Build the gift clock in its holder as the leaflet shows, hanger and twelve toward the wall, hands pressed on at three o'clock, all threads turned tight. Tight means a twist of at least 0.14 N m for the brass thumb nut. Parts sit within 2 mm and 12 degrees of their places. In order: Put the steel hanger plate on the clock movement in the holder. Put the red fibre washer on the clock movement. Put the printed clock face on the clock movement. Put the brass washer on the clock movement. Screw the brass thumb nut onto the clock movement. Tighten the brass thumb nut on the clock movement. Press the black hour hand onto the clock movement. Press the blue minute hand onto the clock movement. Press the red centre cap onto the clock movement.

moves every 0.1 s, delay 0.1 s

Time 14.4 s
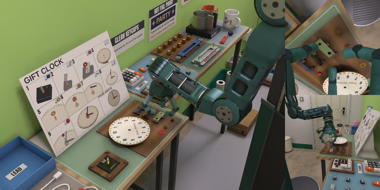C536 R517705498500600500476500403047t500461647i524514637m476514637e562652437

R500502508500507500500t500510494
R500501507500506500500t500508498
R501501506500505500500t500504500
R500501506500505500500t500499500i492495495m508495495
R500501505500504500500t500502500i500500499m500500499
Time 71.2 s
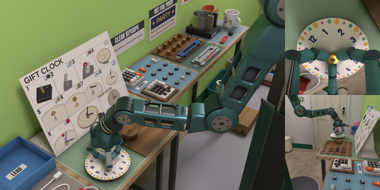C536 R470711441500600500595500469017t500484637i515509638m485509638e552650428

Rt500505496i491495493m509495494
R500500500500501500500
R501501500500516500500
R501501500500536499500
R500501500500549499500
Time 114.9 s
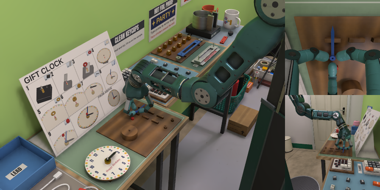C536 R493714509500600500541500409016t500484636i514508637m486508637e549645449

Rt500504500i495497499m505497499
Rt500504500i495497500m505497500
Rt500505500i495497500m505497500
Rt500503497i496497496m504498496
Rt500508493i489493490m511494490
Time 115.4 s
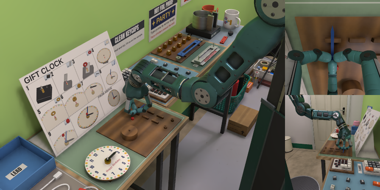C536 R493714509500600500541500409006t500488638i510506638m491505638e549645449

Rt500513488i483490482m517490482
Rt500512490i483490484m517490484
R500497500t500510492i486492488m514492488
R500493500500501500500
R500489501499506501500
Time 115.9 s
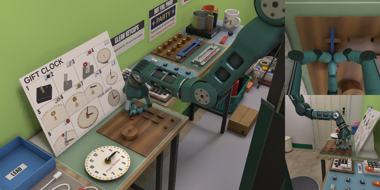C536 R493714509500600500541500409006t500489637i510506637m490506637e549645449

R500486501498512501500
R499480500496522502500
R499477496494531503500
R498479489493538505500i485492487m514492487
R497484483493543507500t500511491i484491485m516491485
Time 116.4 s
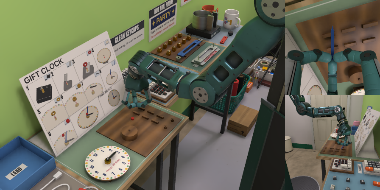C536 R493705508495600495511495401006t500489637i510506637m490506637e547645450

R495489479493545508500t500513489i482490483m518490483
R494494477493545509500i481489482
R492497475494545510500
R492500474494544510500
R492501474494544511500
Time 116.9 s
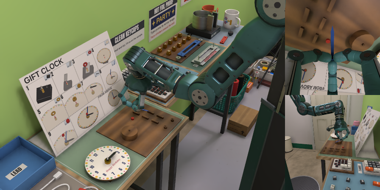C536 R489700497474596496438480425006t500489637i510506637m490506637e546645447

R493501475493545512500
R493500475493544513500
R493500474492544513500
R492500475491544513500
R491500476490544512500
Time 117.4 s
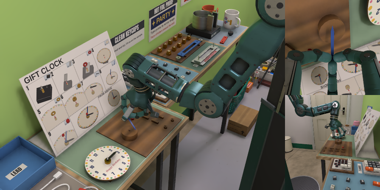C536 R485700484456589514410456495006t500489637i510506637m490506637e550648441

R491501475488544510500
R492501474486544507500
R492500474485544505500
R491499474485544503500
R490499475485544501500
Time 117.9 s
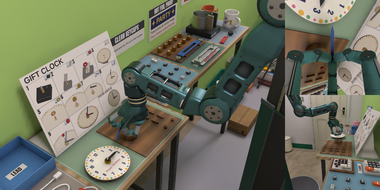C536 R480700470461587531445451568006t500489637i510506637m490506637e552649436

R491499475485544500500
R491500476485544499500
R491500476486544499500
R492501476486545500500
R493502476487545500500
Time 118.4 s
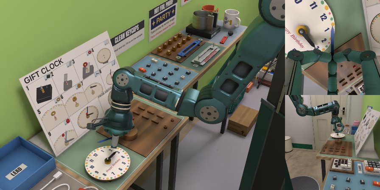C536 R475700457487595529516474595006t500489637i510506637m490506637e547648435

R493503477486545500500
R492503478486543501500
R493504480487538502500
R495504484489531502500
R497502490493521502500
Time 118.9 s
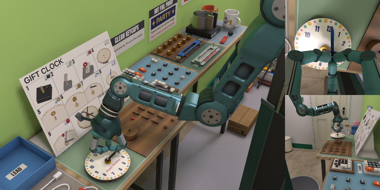C536 R471701444501600508581494558006t500489637i510506637m490506637e548649433

R499501494496513501500
R500501497498506501500
R500501499499502501500
hold
hold
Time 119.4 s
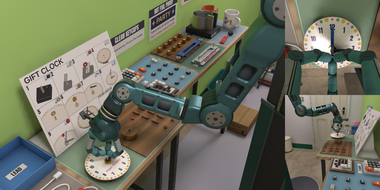C536 R470702441500600500592500539006t500489637i510506637m490506637e550649432

R500506501
R500511501500499500500
R500511501
R500507500
R500505500
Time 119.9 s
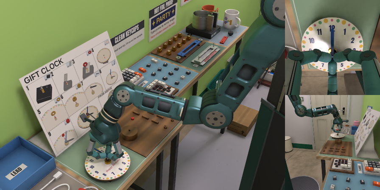C536 R470706441500600500592500540006t500489637i510506637m490506637e550649432

R500504500
R500504500
hold
hold
R500497500
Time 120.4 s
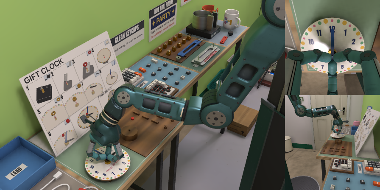C536 R470707441499600500592501540006t500489637i510506637m490506637e550649432

R500490500
R500488500
R500490500
R501494500
R500496500
